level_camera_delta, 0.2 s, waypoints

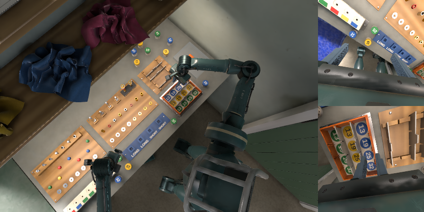R 96 1141 405, -12 98 -13, -71 0 71, 22. L -213 1007 -47, 0 100 0, 38 0 93, 110. Base. Camera 1239, 0 97 23, 100 0 0

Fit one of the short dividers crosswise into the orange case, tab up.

R462498547501500500500 L500500500 B500500500
